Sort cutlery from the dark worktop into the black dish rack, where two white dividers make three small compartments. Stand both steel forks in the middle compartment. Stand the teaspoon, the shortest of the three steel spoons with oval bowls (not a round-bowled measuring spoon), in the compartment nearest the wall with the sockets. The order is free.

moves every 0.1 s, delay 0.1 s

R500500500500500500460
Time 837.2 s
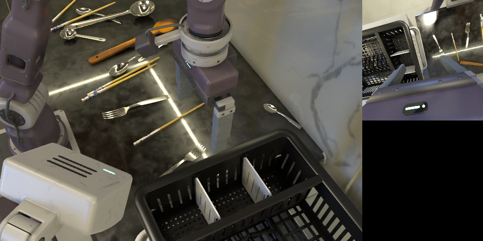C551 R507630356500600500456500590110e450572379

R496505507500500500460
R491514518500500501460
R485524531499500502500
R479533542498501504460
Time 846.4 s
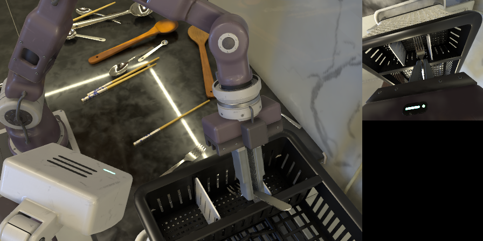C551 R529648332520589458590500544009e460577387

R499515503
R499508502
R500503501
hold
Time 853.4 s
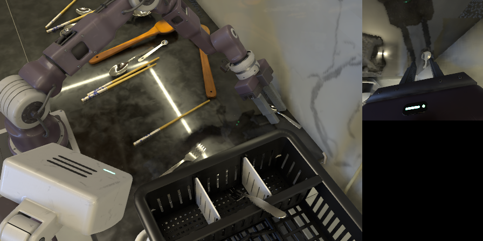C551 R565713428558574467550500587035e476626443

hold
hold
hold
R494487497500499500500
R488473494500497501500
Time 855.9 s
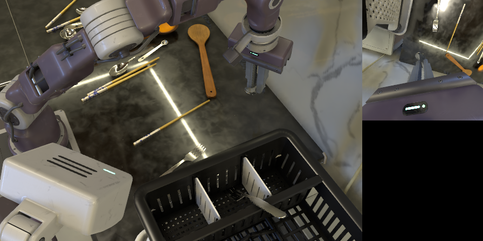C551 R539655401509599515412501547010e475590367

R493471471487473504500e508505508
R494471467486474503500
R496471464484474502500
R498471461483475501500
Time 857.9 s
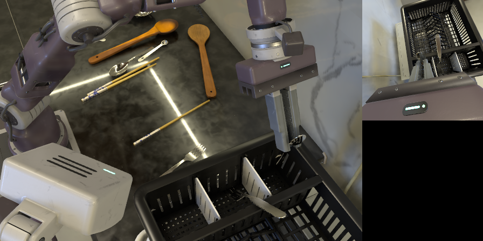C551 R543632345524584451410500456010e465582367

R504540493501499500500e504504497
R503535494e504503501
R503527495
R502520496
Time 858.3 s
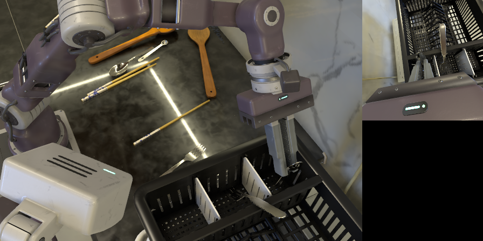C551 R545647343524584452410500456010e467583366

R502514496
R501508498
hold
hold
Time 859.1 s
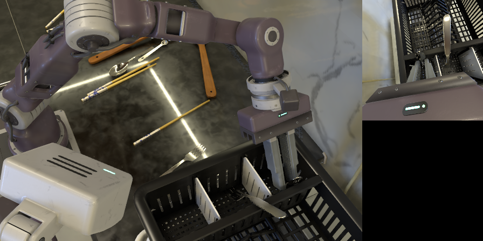C551 R546654341524584452410500456025e468585365

hold
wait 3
R497488506
R494474513
R490460520501502500500
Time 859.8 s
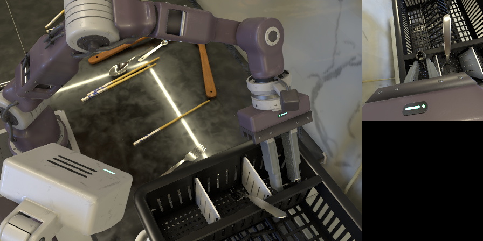C551 R545653341524584452410500456026e468584366

R486456523502504501508
R480465525506509502500
R475480526509514503500
R470496527512519504500
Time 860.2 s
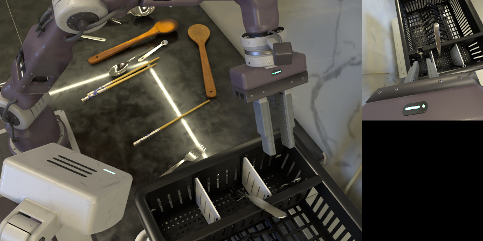C551 R540637350520586453408501461026e464580371

R468508527514522504500
R467519527516524503500
R468526527516525502500
R469533527516525501500
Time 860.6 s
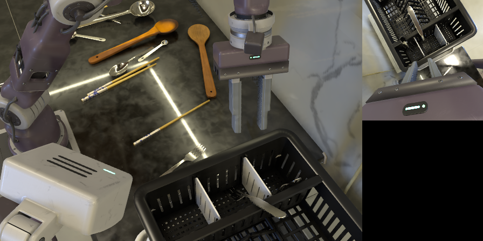C551 R527638361506594466401501488034e461578373

R471537527516525500500
R471542527517525498500
R473546527516524497500
R474550525516524495500
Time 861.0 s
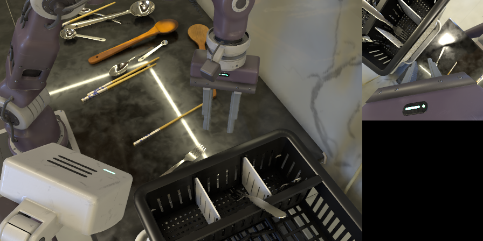C551 R516653371498599487402501522034e456575373

R475553525515524494500
R476554524514524493500
R479556523513522492500
R482557519511520492500
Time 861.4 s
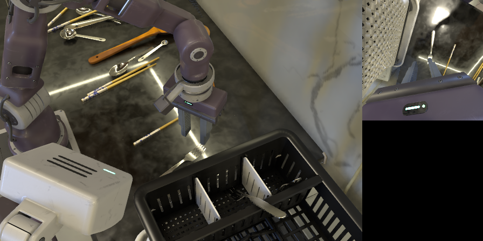C551 R505674381505600507415500552034e450573373

R485557515508516493500
R489553511505511495500
R494545507503507496500
R498536503
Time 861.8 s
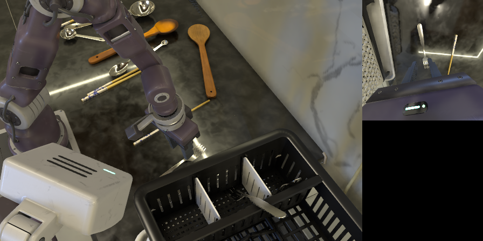C551 R499697387517597517429500571034e459576375

R499527501
R500516500
hold
hold
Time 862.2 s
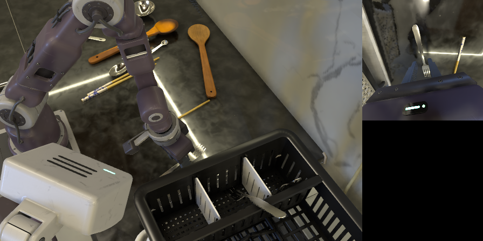C551 R498708388519597518431500573034e470583378

hold
R500506502500501500500
R499512503
R498514503
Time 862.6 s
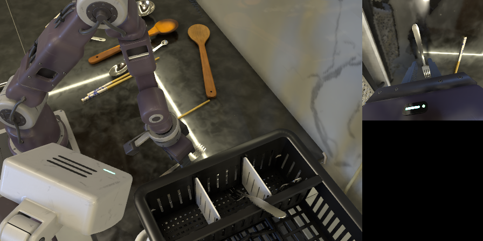C551 R498710389519597518432500573034e471584379

R499512501
R500507501
hold
hold
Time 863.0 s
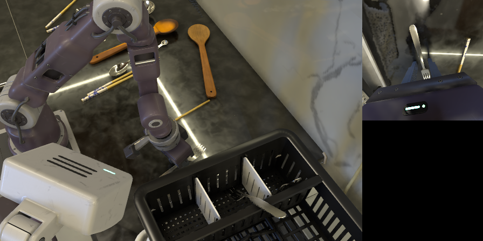C551 R498714389519597518432500573034e475588380

R500500500500500500466
hold
hold
hold
hold
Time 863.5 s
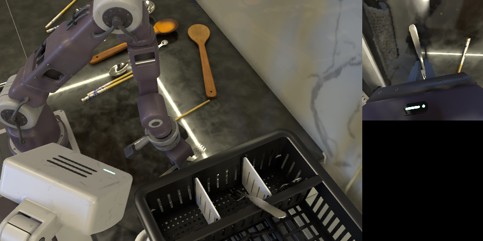C551 R498714389519597518432500573008e476588380

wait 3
R499486500
R499470500500499500500
R499453500499497501500
R500444500498494503500
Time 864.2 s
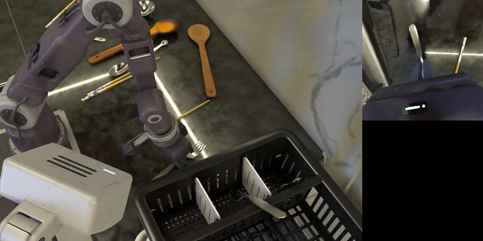C551 R498708389519597517432500573007e470583380

R499437499496489505500
R499434496494485506500e451478495
R500436491492481507500e464485507
R502437486490479508500e477491511
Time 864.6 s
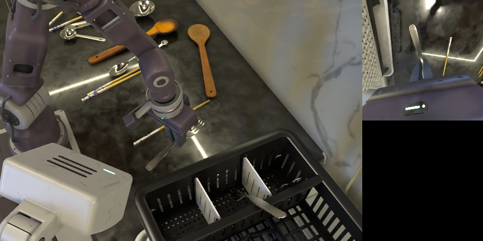C551 R497685388512598513423501563007e449572375

R505439478488477508500
R508442470486476507500
R511448463485476506500
R513450458484475506500
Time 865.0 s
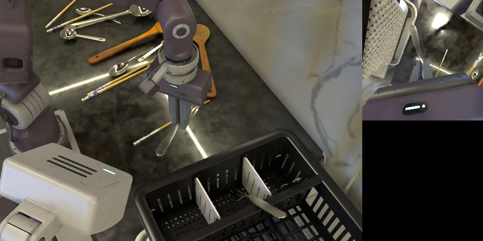C551 R499661380501600500407501538007e442569378

R516454455483476504500
R518458452483476502500
R519461449482476500500
R520463447482476499500
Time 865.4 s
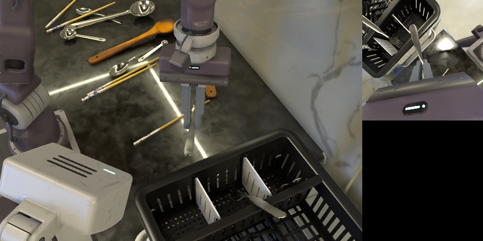C551 R505642363499598478400501505007e443570377

R522465446482477498500e498499501
R523469445483477497500e497499503
R522478449484479496500
R520491456487483495500
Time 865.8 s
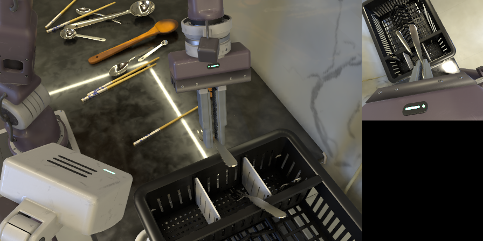C551 R514628342512590458404500473007e444570377

R515507467491488496500
R510517477495493498500
R505515489
R502507496499499499500
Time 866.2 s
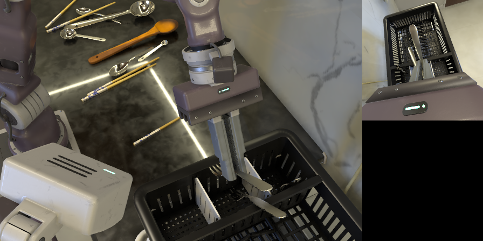C551 R520629329524583450410500457007e443570375

hold
hold
hold
R501514500
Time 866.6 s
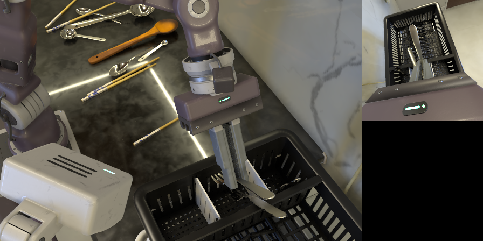C551 R521631328525583450410501456007e443570375

R501529500
R501540501
R501540503500500500500
R500536504500500501500
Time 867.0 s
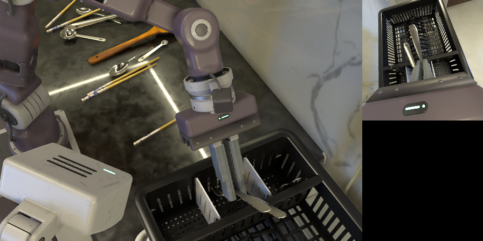C551 R521642328525583450410500456007e444570374

R499528504
R498520503
R498515503
R499508502
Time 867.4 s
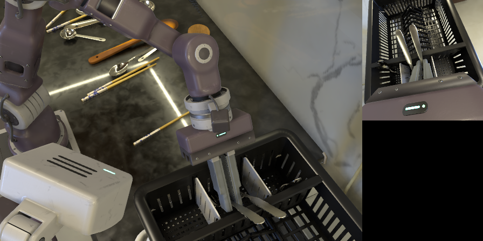C551 R521653329524583450410500456007e448572374

R499503501
hold
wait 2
R501500500500500500512
hold
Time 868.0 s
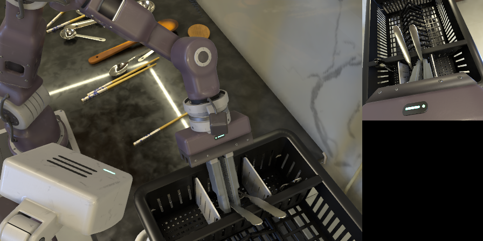C551 R520654330524583450410500456007e448572374

R500500500
hold
hold
hold
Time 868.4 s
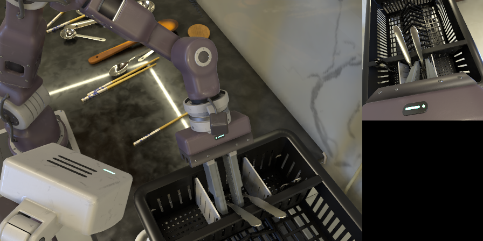C551 R521654330524583450410500456019e448572374

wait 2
R497488506
R494474513500500500540
R491458522500500500540
R488452528500500500540
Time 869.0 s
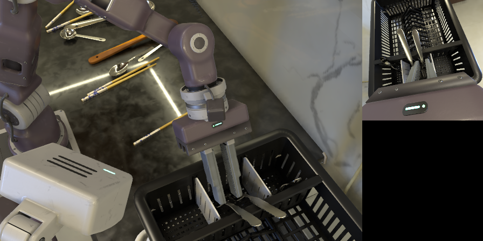C551 R519648333524583450410500456019e445570375

R484454534500500500540
R482461537500500500540
R483472535500500501540
R486481529500500501538
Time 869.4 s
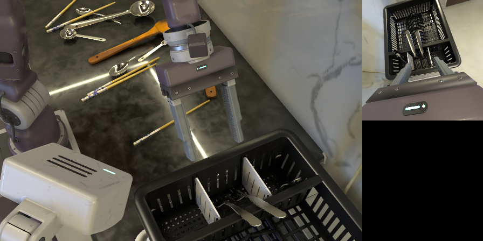C551 R513630346525582449410500456082e435567382

R492490518
hold
hold
hold
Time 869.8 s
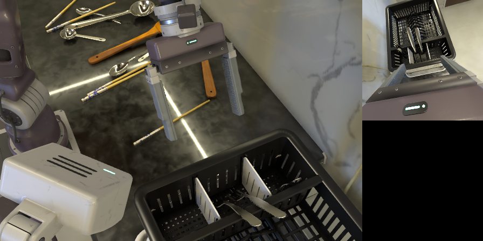C551 R510627352525583449410500456110e430566384

hold
hold
hold
hold
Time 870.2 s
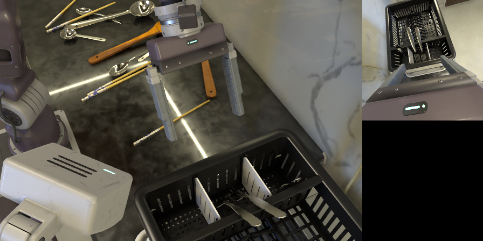C551 R510627352524583449410499456110e431566384

hold
hold
hold
hold
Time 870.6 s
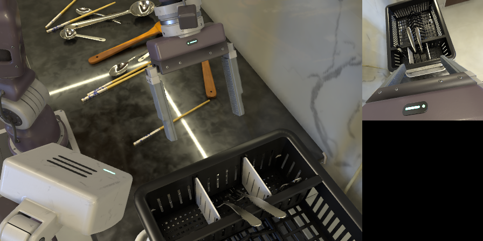C551 R510627352524583449410499456110e431566384

done
